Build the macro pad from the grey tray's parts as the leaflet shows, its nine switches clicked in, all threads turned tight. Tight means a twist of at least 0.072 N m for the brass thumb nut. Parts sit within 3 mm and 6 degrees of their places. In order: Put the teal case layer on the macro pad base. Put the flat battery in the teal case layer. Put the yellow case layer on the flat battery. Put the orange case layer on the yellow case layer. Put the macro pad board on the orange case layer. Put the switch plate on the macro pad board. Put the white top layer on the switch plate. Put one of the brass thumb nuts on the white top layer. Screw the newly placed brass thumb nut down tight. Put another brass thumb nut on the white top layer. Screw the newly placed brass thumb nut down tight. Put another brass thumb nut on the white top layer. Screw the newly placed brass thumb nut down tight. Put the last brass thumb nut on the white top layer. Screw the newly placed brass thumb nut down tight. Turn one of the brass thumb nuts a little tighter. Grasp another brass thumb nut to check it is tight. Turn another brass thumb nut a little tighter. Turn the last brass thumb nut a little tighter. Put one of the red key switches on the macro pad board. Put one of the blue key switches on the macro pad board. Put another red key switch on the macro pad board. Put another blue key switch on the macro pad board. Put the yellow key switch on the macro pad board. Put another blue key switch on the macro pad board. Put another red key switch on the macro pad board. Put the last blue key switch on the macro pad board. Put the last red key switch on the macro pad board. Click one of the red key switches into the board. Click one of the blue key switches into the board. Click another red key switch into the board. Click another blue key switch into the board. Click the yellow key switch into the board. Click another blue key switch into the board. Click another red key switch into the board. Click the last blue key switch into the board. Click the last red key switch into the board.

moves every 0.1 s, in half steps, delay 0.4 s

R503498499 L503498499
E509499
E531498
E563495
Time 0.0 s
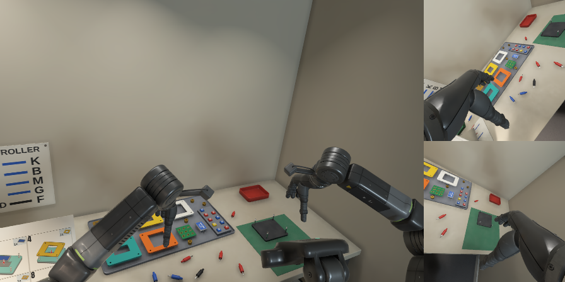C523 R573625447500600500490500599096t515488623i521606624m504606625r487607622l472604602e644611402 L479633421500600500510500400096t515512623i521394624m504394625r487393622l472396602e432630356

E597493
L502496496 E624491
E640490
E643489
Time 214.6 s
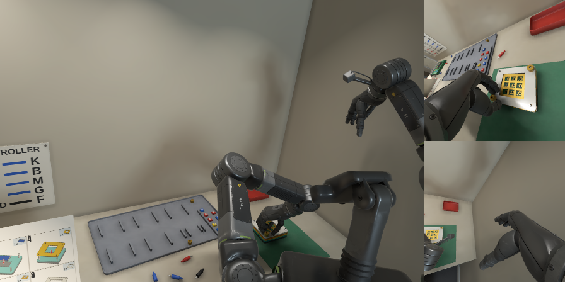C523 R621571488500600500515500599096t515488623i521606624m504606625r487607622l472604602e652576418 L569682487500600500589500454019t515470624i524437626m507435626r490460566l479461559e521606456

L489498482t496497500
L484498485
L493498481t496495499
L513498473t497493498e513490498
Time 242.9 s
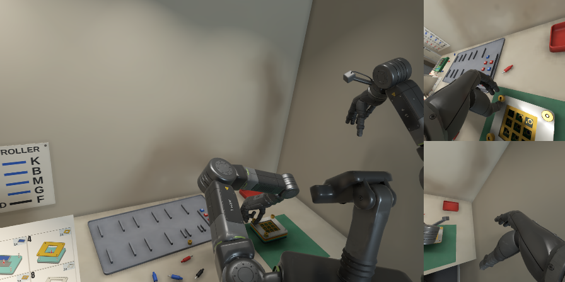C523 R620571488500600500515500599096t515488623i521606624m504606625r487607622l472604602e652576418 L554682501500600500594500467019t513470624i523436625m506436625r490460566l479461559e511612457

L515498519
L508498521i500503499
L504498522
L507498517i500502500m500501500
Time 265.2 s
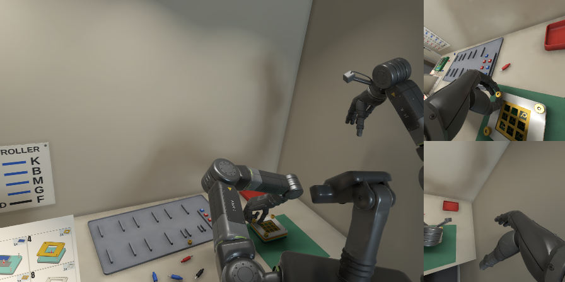C523 R620571488500600500515500599096t515488623i521606624m504606625r487607622l472604602e652576418 L558682500500600500594500467020t515470625i524434626m506436625r490460566l479461559e514613458

L506498523i499506499
L506498521e516498501
L507498517i499500500e516498501
L489498507i500498500m501503499
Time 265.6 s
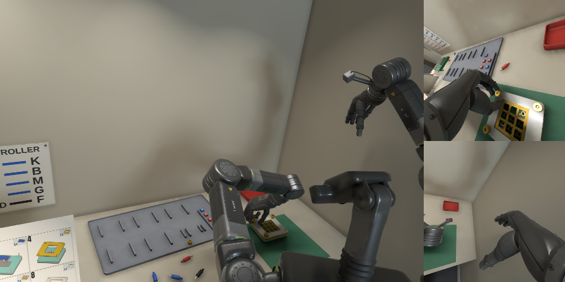C523 R620571488500600500515500599096t515488623i521606624m504606625r487607622l472604602e652576418 L559682501500600500594500467021t515470625i524433626m506436625r490460566l479461559e516614458

L468498501m501504499
L469498492m500503499
L485496487m500501500
L495498482m500499500
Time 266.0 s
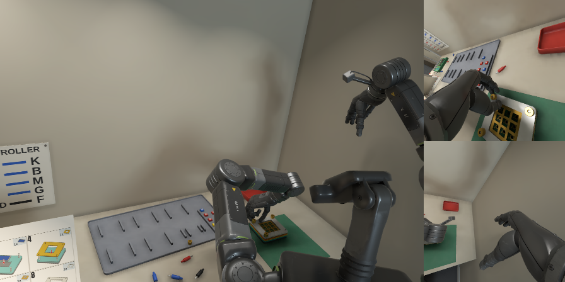C523 R620571488500600500515500599096t515488623i521606624m504606625r487607622l472604602e652576418 L560682505500600500594500467019t515470625i523438625m506433626r490460566l479461559e519613458

L494498479t497498499
L489498480
L488498484t495496498
L505498478t497495498
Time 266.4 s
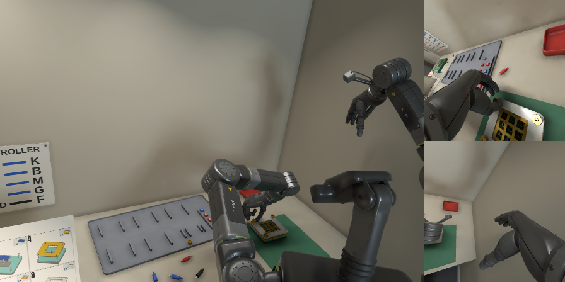C523 R621571488500600500515500599096t515488623i521606624m504606625r487607622l472604602e652576418 L556682505500600500594500466020t517472625i523436625m507437625r490460566l479461559e514613458

L523498474
L526498485t500498500
L513496504t501501501
L510496516
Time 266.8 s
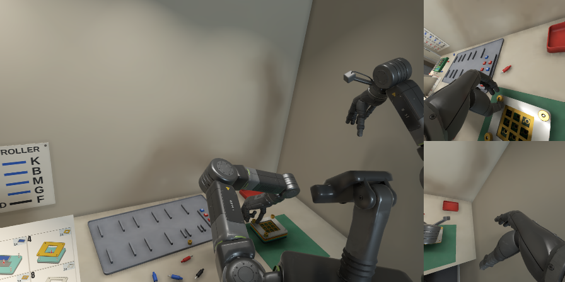C523 R621571488500600500515500599096t515488623i521606624m504606625r487607622l472604602e652576418 L555682502500600500594500466022t515473625i523436625m507436625r490460566l479461559e512613457

L517498518
L513498519i500503500
L506498521t501500500
L506498521i500504499
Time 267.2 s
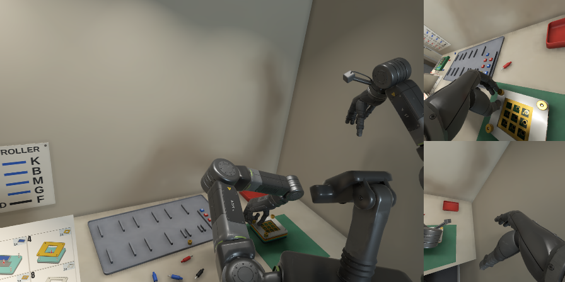C523 R620571488500600500515500599096t515488623i521606624m504606625r487607622l472604602e652576418 L558682499500600500594500467019t514469624i523434625m507436625r490460566l479461559e514613458

L508498515i500501500m500503500
L497498497i500499500e499492497
L483496480m499505499
L481496480
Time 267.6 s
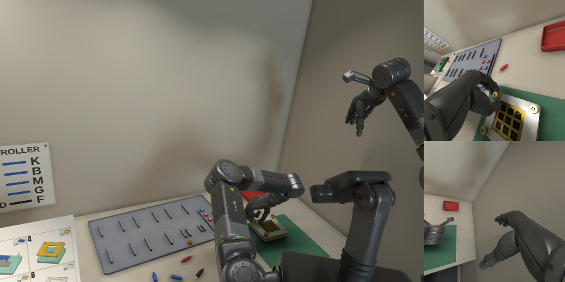C523 R620571488500600500515500599096t515488623i521606624m504606625r487607622l472604602e652576418 L559682503500600500594500467020t514470624i524436626m506434626r490460566l479461559e517614458

Lm500504498
L497498497m500500499
Lm500499500
Lm500498501
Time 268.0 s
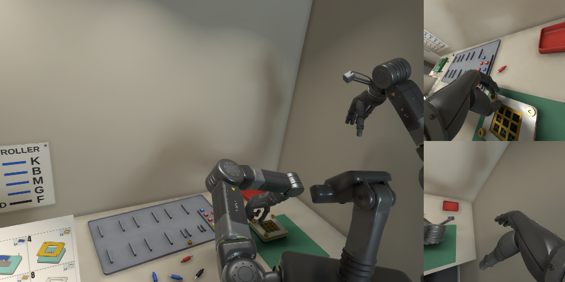C523 R621571488500600500515500599096t515488623i521606624m504606625r487607622l472604602e652576418 L559682504500600500594500466020t515470624i524436625m506435626r490460566l479461559e517613458

hold
hold
hold
hold
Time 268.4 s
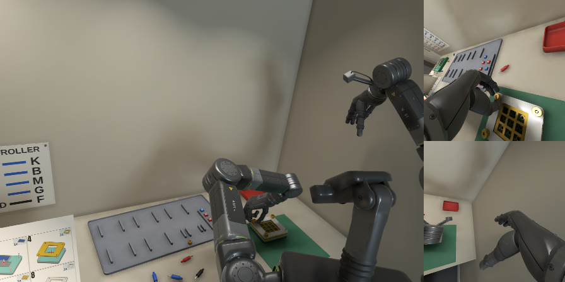C523 R621571488500600500515500599096t515488623i521606624m504606625r487607622l472604602e652576418 L558682503500600500594500466018t515470624i524436625m506437624r490460566l479461559e515613458

hold
L501498496501500503500t500495500i500505500m500505500
L501500496
L501500496501500503500t500495500i500505500m500505500
Lt500496500m500504500
Lt500495499i499503499m500502499r500500499
Lt501491497i499505498m500503498r500500497l500500498
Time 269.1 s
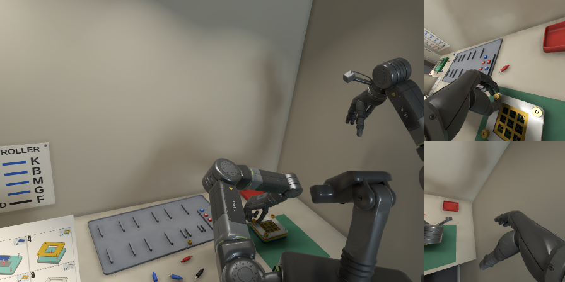C523 R620571488500600500515500599096t515488623i521606624m504606625r487607622l472604602e652576418 L558682503500600500594500467017t515469624i524437625m506437625r490460566l479461559e515613458

Lt501487495i499507497m500505497l501500497
Lr500500497
Lt501487496i499508498m500506498r500500497l501499497
Lt501488496r500500497
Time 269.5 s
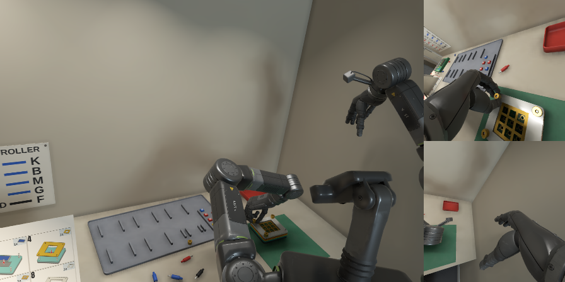C523 R620571488500600500515500599096t515488623i521606624m504606625r487607622l472604602e652576418 L558682503499600501594502467009t515465625i524440626m506442625r490460566l479461559e516613458

Lr500500497l500500498
Lr500500497l500500498
hold
hold
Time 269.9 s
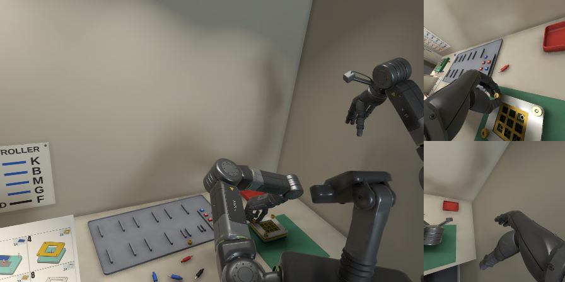C523 R621571488500600500515500599096t515488623i521606624m504606625r487607622l472604602e652576418 L558682503499600501594502466007t515464624i524441625m507443625r490460562l479461555e516613458

L501498498500520500500r500499498l500499498
L499498497500544500500
L499498497500574500500
L499498497500594500500t501487496r499499499l500499499e425484477
L499498497500606500500
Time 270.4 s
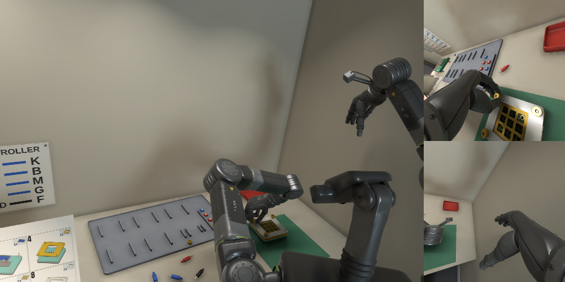C523 R621571488500600500515500599096t515488623i521606624m504606625r487607622l472604602e652576418 L558682503499600501594502467007t515464624i524442626m507443625r490460559l479460553e516613458

L499498497500608500500t500486495r499498499
L499498497500608500500t498487495m500503498e404508460
L499498497500610500500t496487496m500502499
L499498497500606500500t496488496
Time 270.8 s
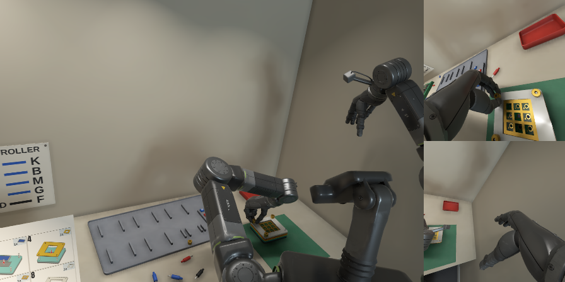C523 R620571488500600500515500599096t515488623i521606624m504606625r487607622l472604602e652576418 L557682502499600501571502429007t517464624i524442626m506444625r490459557l479459551e506611455

L499498497500600500500t497485495i497510496m499505498r500499500e435522461
L499498497500592500500t497484494i497511496m499506497
L499498497500582500500t498483494m500507497
L500498500501574498500t497484494i498513495
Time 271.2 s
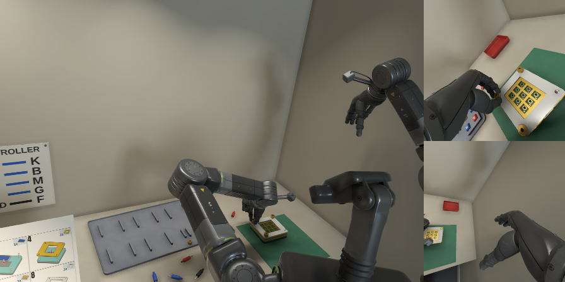C523 R620571488500600500515500599096t515488623i521606624m504606625r487607622l472604602e652577418 L557682502500600501504501400007t518464624i525441626m506444625r490458556l478459551e487612448

L500498500498572499500
L501498498498572499500
L501498496500574500500
L501498496500580500500t495484493m500505497
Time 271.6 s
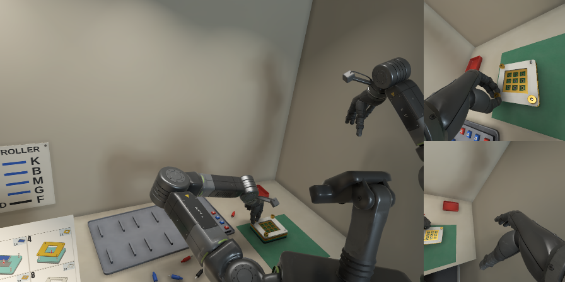C523 R620571488500600500515500599096t515488623i521606624m504606625r487607622l472604602e652576418 L557682502500600502444501417006t518463624i524440626m506444625r490457556l478459551e477616442

L501498496499590502500
L501498496497598501500
L503498497498606499500t497486494i497516494m500502499e576526551
L505498497500610500500i497514495
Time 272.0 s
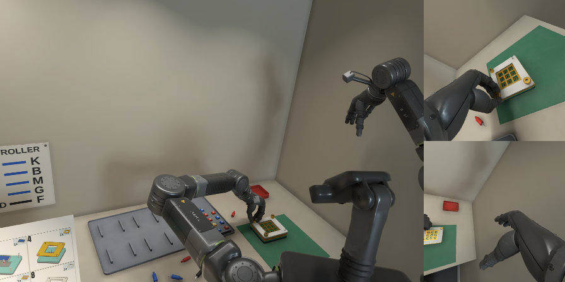C523 R620571488500600500515500599096t515488623i521606624m504606625r487607622l472604602e652576418 L556682503501600501412502453006t519463624i524439626m506444625r490457556l478459551e475623443

L505498497502612501500
L503498499502610501500t501487495i497517494m500498501
L501498498499610502500t502488496i497516494m500502499e630502540
L497498497499600502500i497516494m500504498
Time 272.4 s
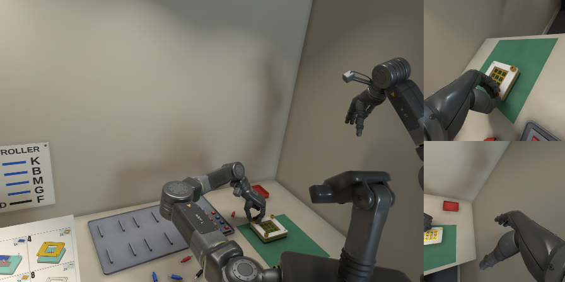C523 R620571488500600500515500599096t515488623i521606624m504606625r487607622l472604602e652576418 L556682503501600499401501515004t516462623i525438626m506448623r490457556l478459551e485631450

L494496498501580504500t505489496i498512496
L492498500501564502500e579486510
L492498500501558503500m499504498e574464504
L492498500501556503500t504488496e574452498
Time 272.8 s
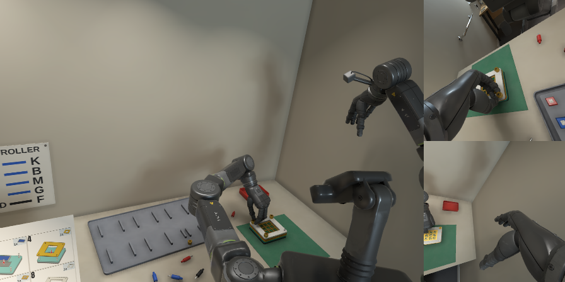C523 R621571488500600500515500599096t515488623i521606624m504606625r487607622l472604602e652576418 L558682503502600499438502578000t511457621i524440626m506447623r490457556l478459551e507633460

L491496501503554503500e570454497
L491496503503540503500m500505498e550470494
hold
Lt503493497i498508498m500505498
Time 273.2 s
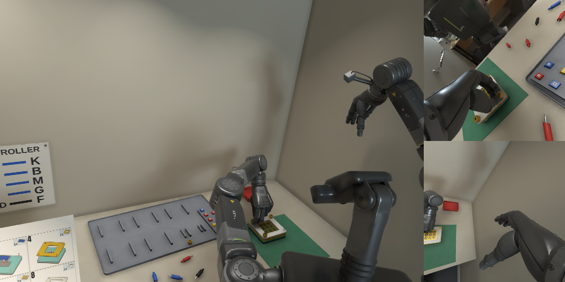C523 R621571488500600500515500599096t515488623i521606624m504606625r487607622l472604602e652576418 L559682503502600498483503598000t513457622i525440626m506447623r490457556l478459551e523630462

Lt503494498i498507498
Lt502496499m499504499
L493498502i499506498
Lt502502500i500501499m500499500r500501502l500501501
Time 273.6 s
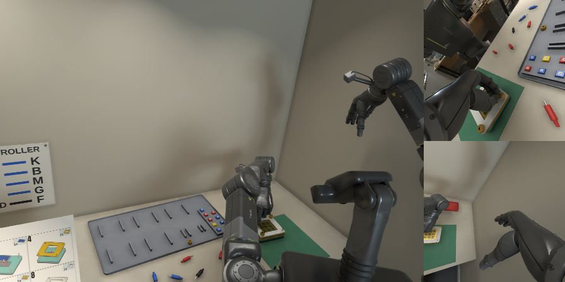C523 R621571488500600500515500599096t515488623i521606624m504606625r487607622l472604602e652576418 L558682503501600498510502600000t514454621i524444625m506446624r490457556l478459551e532624461

Lt502511502i500495500m500492501r500502507l501502505
Lt501516502i500492500m501489501r500502508l501502508
Lt501516502i500492500
Lt501511501m500495500r500501503
Lt500503501i500498500r500500502l500500502
hold
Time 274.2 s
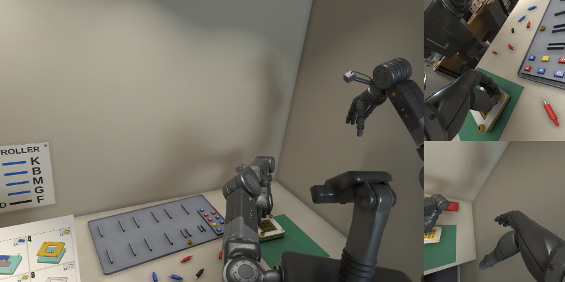C523 R621571488500600500515500599096t515488623i521606624m504606625r487607622l472604602e652576418 L558682503501600498510502599000t514458622i524442625m506444624r490458559l478460552e532624461

Lt500498500r500500501
L499494497
L499490497
L499486497e511490497
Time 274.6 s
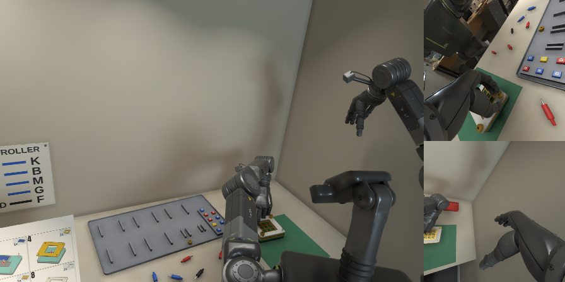C523 R620571488500600500515500599096t515488623i521606624m504606625r487607622l472604602e652576418 L557682504500600498510502600024t515474624i524434625m506435625r490460565l479461559e532623461

L499482496500498500500
L494478494500490500500
L485478489500478500500e460492500
L473480485500456500500e423496499
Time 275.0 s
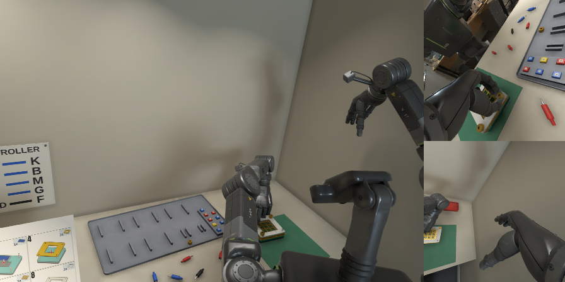C523 R621571488500600500515500599096t515488623i521606624m504606625r487607622l472604602e652576418 L557681504500600498509502600022t515472624i524434625m506435625r490460566l479461560e532623461

L464486481500438500500e390504496
L458492479500424500500e373504484
L456494478500420500500
L456496478500416500500e373502463
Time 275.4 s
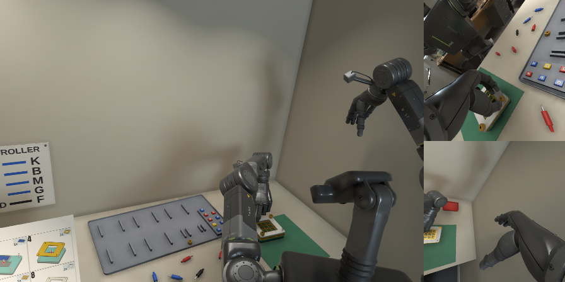C523 R621571488500600500515500599096t515488623i521606624m504606625r487607622l472604602e652576418 L556678503500600499499501600022t515472624i524434625m506435625r490460566l479461560e529620460

L457496476500416500500e372510452
L457498476500416500500e375518443
L459496477500416500500e388510436
L459498477500416500500e395504426
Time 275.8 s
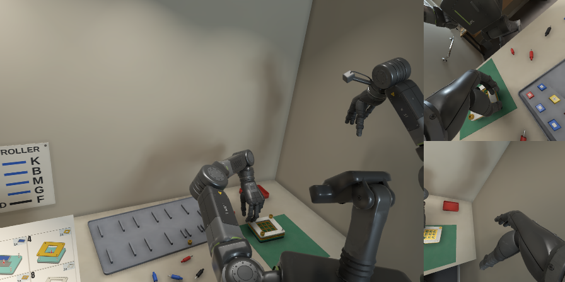C523 R620571488500600500515500599096t515488623i521606624m504606625r487607622l472604602e652576418 L548677499500600499450501587022t515472624i524434625m506435625r490460566l479461560e506619458

L459496477502416501500e405498421
L457498476500416500500e413500417
L455496476501418498500e423504418
L448498473501424498500e433508412
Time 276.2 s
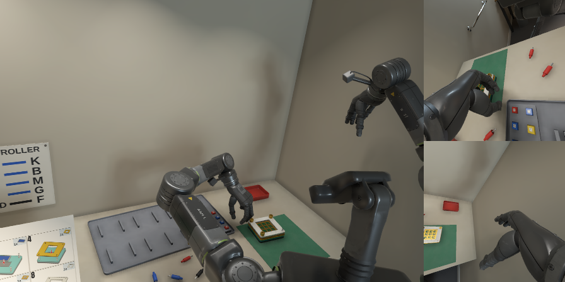C523 R620571488500600500515500599096t515488623i521606624m504606625r487607622l472604602e652577418 L539677495500600499411501545022t515472624i524434625m506435625r490460566l479461560e481621447

L437496468500432500500
L419498458500444500500
L406498452499454502500
L400500450499460502500
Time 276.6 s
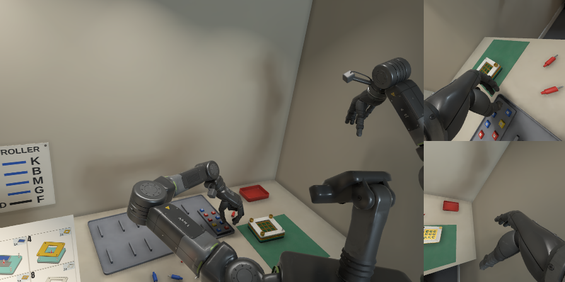C523 R620571488500600500515500599096t515488623i521606624m504606625r487607622l472604602e652576418 L530677491501600500400501491022t515472624i524434625m506435625r490460566l479461560e464621430

L404504452497460501500
L417518458497460501500
L433528467499462502500
L458528479499470502500e495546448
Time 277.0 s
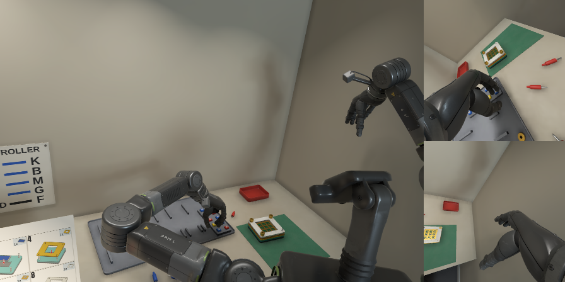C523 R620571488500600500515500599096t515488623i521606624m504606625r487607622l472604602e652576418 L513677482500600501411501455022t515472624i524434625m506435625r490460566l479461560e451627410

L477520487500478500500e497532468
L494510494
hold
hold
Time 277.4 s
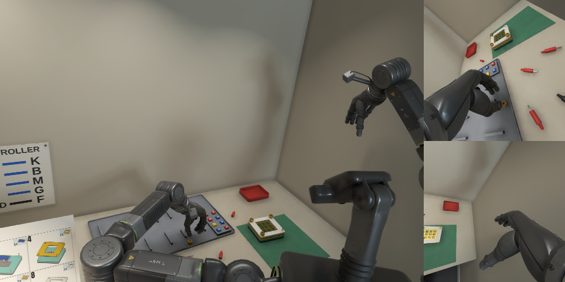C523 R620571488500600500515500599096t515488623i521606624m504606625r487607622l472604602e652576418 L497681475500600500426500432022t515472624i524434625m506435625r490460566l479461560e446639392

hold
hold
hold
hold
L501504498
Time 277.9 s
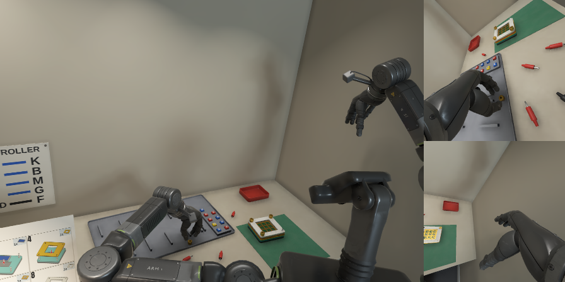C523 R620571488500600500515500599096t515488623i521606624m504606625r487607622l472604602e652577418 L495683474500600500431500428022t515472624i524434625m506435625r490460566l479461560e446643388

L501514498499500502500
L501522498
L501526498
L501522498
L501514498
hold
